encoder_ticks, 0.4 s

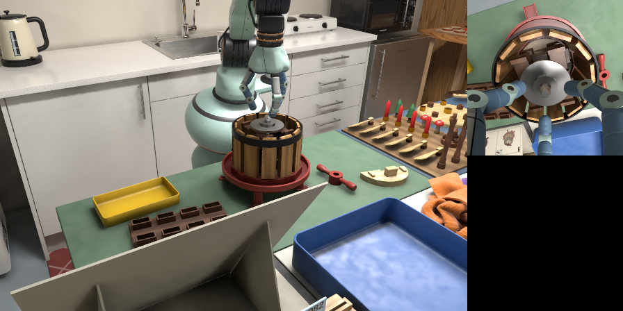R joints 28 11 96 5 65 -72, 408 -208 224, 0 0 -100, 74 67 0, 54, tips 0 -35 147, 30 18 147, -30 17 147. Torso joints 243. Base. Camera 1138 -778 576, -74 48 -47, 54 84 -1
2362,2171,3139,2103,2789,1234,54,0,-35,147,30,18,147,-30,17,147,243,0,0,2048

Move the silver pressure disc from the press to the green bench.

2359,2179,3160,2101,2760,1235,54,0,-35,147,31,18,147,-31,18,147,243,0,0,2048
